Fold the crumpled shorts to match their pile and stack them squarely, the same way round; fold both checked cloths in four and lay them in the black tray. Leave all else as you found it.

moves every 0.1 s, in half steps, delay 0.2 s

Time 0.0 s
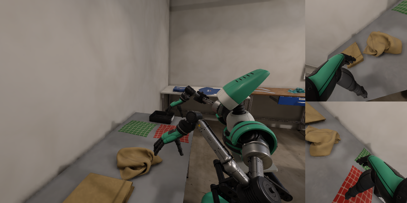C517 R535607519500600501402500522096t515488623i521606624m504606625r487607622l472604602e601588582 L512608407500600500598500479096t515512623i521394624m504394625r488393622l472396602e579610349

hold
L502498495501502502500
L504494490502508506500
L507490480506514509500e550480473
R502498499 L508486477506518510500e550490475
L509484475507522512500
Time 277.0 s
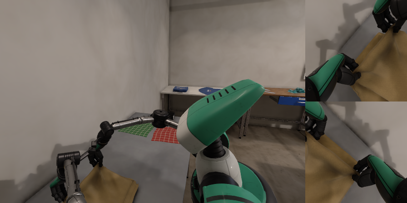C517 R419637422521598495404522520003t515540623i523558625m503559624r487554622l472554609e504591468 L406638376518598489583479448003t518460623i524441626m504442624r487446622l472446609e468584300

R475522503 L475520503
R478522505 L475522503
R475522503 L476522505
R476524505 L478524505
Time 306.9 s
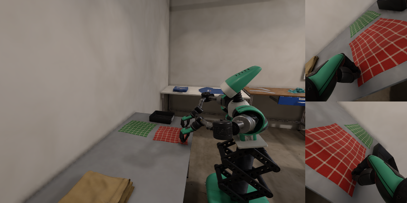C517 R569661577492600502403492525000t514540624i522551626m504552626r487553622l472555610e639605645 L555661521493600502596507475000t514460625i521449626m504448625r487448622l472445609e584592431

R502498499499502496500t500486498i499515497m501513498r501510499 Li499486498m501488498r501490499l501486498
Rt500495499i499507497m500508499r501507499l501506499 L498498501i499494499m500492499r501493499l501493499
L498498501499500498500m500495500
R502498499499502498500t501501500 L498498501499502498500
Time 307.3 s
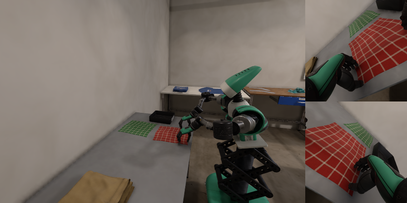C517 R569660577494600501404494526054t514511625i522581627m504578626r487579622l472583610e638605644 L555661521495600502596506473050t515486625i521420626m504422626r487421622l472417610e584592430

Rr500501500 L498498501499502498500r500499500
R501498497501502497500 L498498501499502498500
R502498499501502497500 L498498501
L498498501499502498500
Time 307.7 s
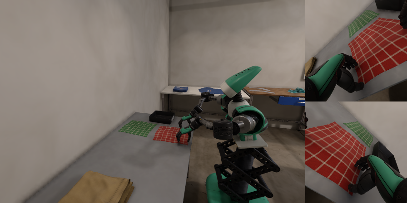C517 R569660577495600501404495527058t515510624i521583625m504583625r488584622l472586610e638605644 L555660521496600501596505472057t515489624i521417626m504417625r488416622l473414609e584591430

R501498502499502498500 L498498501
R500498500499502496500 L498498501499502498500
hold
R502498499499502498500 L498498501499502498500
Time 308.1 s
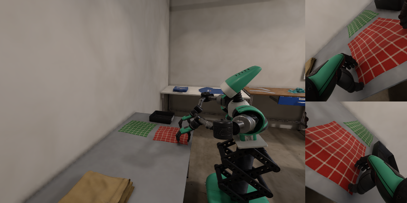C517 R569660577497600501404497529057t515511624i521583625m504583625r488584622l472586610e637604644 L554660521497600501596503471058t515490624i521417626m504417626r488416622l473414609e584591430

hold
L498498501499500498500
R500500500
hold
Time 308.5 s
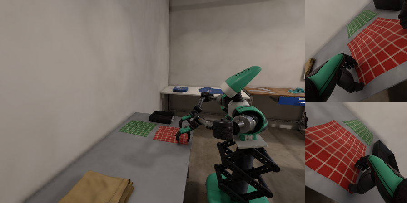C517 R569660577498600501405498530057t515511624i521583625m504583625r488584622l472586610e637604644 L554660521498600500595502470058t515490624i521417626m504417626r488416622l473414609e584591430

hold
hold
R500502500 L502502499
R500506500 L502506499
R502508499 L502510499
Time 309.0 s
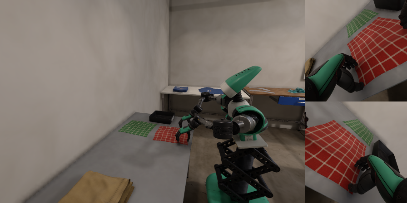C517 R569660577498600501405498530057t515511624i521583625m504583625r488584622l472586610e637604644 L554660521499600500596501470058t515490624i521417626m504417626r488416622l473414609e584591431

R502510499 L500510500
R500510500 L500510500
R500510500 L500510500
R500510500 L500512500
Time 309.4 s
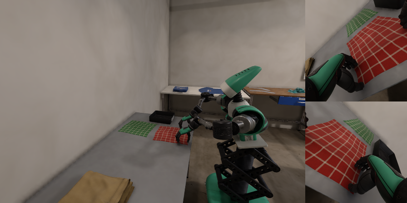C517 R570662577498600501405498530057t515511624i521583625m504583625r488584622l472586610e637605644 L554662521499600500596501470058t515490624i521417626m504417626r488416622l473414609e584592431

R502510499 L500512500
R503510501 L502512499
R503510501 L502510499
R500508500 L502508499
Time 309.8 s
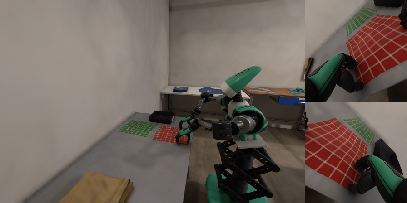C517 R570664577498600500405498530057t515511624i521583625m504583625r488584622l472586610e637606644 L554664521499600500596501470058t515490624i521417626m504417626r488416622l473414609e584593431

R500498500 L500500500
hold
hold
R500500500
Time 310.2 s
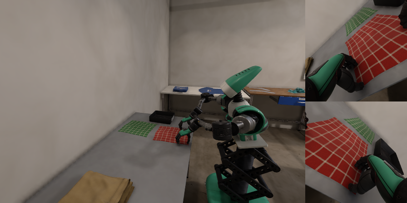C517 R570664577499600500405499530057t515511624i521583625m504583625r488584622l472586610e637607643 L554665521499600500596501470057t515489624i521417626m504417625r488416622l473414609e584593431

Lm500499500
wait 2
R500502500 L499502498t501500501
R500506500 L499504498
R500508500t500499500 L502506499m501500500
Rt500499501 L502508499
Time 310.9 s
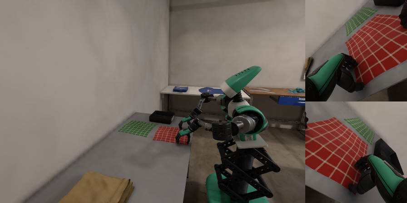C517 R570664577498600500405498530058t515511624i521583625m504583625r488584622l472586610e637607644 L554665521499600500596501470058t515490625i521417626m504417625r488416622l473414609e584593431

Lt501501500
Lm499500500
Lm499500500
R500508500500500500500
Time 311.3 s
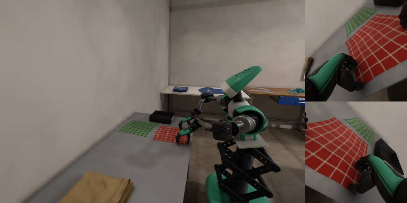C517 R570664577499600500405499530057t515511625i521583625m504583625r488584622l472586610e637607643 L554665521499600500596501470057t515489625i521417626m505416625r488416622l473414609e584593431

Lt501502499
hold
hold
Rm500501501 Lt501502500
Rt501499500
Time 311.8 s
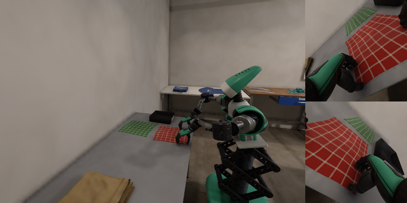C517 R569664577499600500405499530058t515511625i521583625m504583625r488584622l472586610e637607643 L554665521499600500596501470057t515489624i521417626m504417625r488416622l473414609e584593431

R501508502500500500500
R501508502499500498500 L500508500i500499500
Lt501502501
Li500499499
Rm500502500 Lm501500500
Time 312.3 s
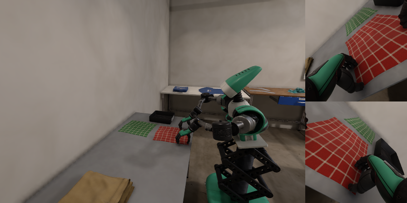C517 R570664577499600500405499530058t515510625i521583625m504583625r488584622l472586610e637607644 L554665521498600500595502470058t515490624i521417626m504417625r488416622l473414609e584593431

hold
Rt501499499
R500508500m500502501
Lt502502500
hold
Lm499499500
Li500500501
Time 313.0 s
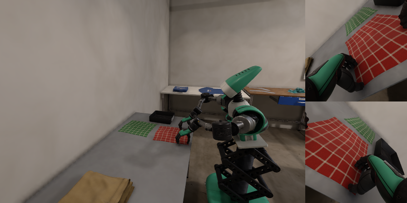C517 R570664577499600500405499530058t516510624i521583625m504583625r488584622l472586610e637607643 L554665521499600500596501470058t515490624i521416625m505417625r488416622l473414609e583593431

hold
R500510500t500500501 L500510500500500500500
Rm500503502 Li500501500
Lm500500501
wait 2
Rt500503500i500498500m500500501r500495500l500496500 Lt501497500i500501500m500501500r500505500l500505500
R501510502t500510499i499495500m500498499r500494500l500493500 Lt501490500i500505500m500503500r500506500l500506500
Rt501516498i499491499m500495499 Lt501483498i500508499m500505499
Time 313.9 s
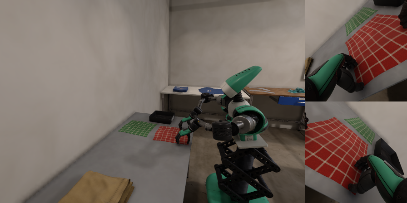C517 R569664577499600500405499530058t515510625i521583625m504583625r488584622l472586610e637607643 L554665521499600500595501470058t515490624i521417625m504417625r488416622l473414609e583593431

Rt501518498i500491499m500494499r500496500l500496500 Lt501481498i500509499m500505499r500503500l500503500
R500508500t501519497i500490499m500492500r500495500l500496500 L499508498t502478496i500512499m500507499r500504500l500504500
R500508500t500510499m500494500r500494500l500495500 L499508498t501489499i500509500m500506500r500506500l500506500
Rt500504500i500495500m500494501r500493500l500494500 L501508497499500498500m500506500r500507500l500507500
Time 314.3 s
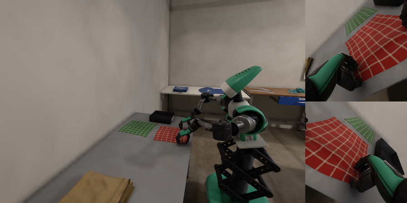C517 R570665577499600500405499530036t516525623i521574624m504578624r488577622l472579610e637607644 L554665521499600500595501470037t515474623i521424625m504422624r488422622l473421609e583593431

R502508499t500498501m500496501r500493500l500494500 L502510499t500502501m500504500r500507500l500507500
R502510499t499496501m500497501r500494500l500494500 Lt499504501m500503500r500506500l500506500
Rt499495502i500499501m500498501l500495500 Lt499505501r500505500
Ri500500501r500497500 Lt499505502m500501501l500503500
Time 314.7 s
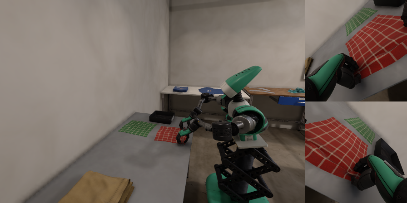C517 R569665577499600500405499530023t516532622i521569624m504571624r488569622l472571610e637607643 L554665521498600500595502470023t516467622i521430625m504429624r488430622l473429609e584594431

Rt500495501 Lt500505502i500500501
Rt500495501r500499500 Lr499500500l499500500
Rt500493501i500503500m500501500r500504500l500503500 Lt500507501i500498500m500498500r500496500l500496500
Rt500492501i500504500m500503500r500508500l500507500 Lt500509501i500497500m500497500r500493500l500493500
Ri500505500m500504500r500508500l500508500 Lt500509501i500496500r500493500l500493500
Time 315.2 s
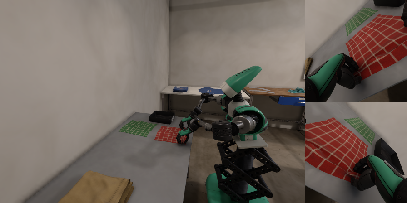C517 R569665577499600500405499530025t516529623i521568625m504570625r488565622l472568610e637607643 L554665521498600500595502470025t515471623i521431625m504430625r488434622l472432609e584594431

Rt500491501i500505501m500504501 Lt500510502m500497501
R501510502t500491501 Lt500510501i501496501r500498500
Rt499491501i501504501 Lt500510501i501496501m500498501
Rt499492501m500502501 Lt501510501
